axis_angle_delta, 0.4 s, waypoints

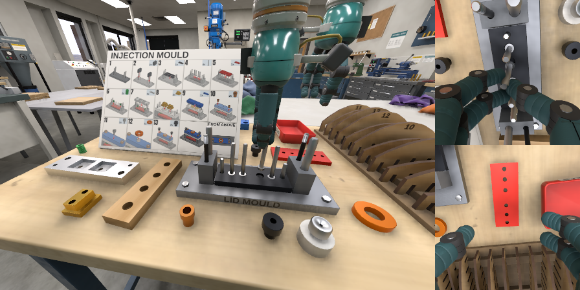R 569 -161 1016, 1 1 -100, 100 -5 1, 69, tips 0 -44 146, 12 43 147, -12 42 146. L 434 -33 961, 6 -4 -100, -98 17 -7, 0, tips 0 6 145, 12 -10 147, -12 -4 145. Base. Head 8 28. Camera 198 13 1068, 87 12 -47, 14 -99 0

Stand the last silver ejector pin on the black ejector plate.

right position: 0.0 0.0 0.0; rotation: -0.66 -0.04 -0.75 0.1; gripper: 7.0; thumb: 0.0 0.0 0.0; index: 0.0 0.1 0.0; middle: 0.0 0.0 0.0
left position: -0.1 0.0 -1.0; rotation: 0.00 0.00 1.00 7.6; thumb: 0.0 -0.7 -0.3; index: 0.0 0.9 -0.3; middle: 0.0 0.2 -0.1
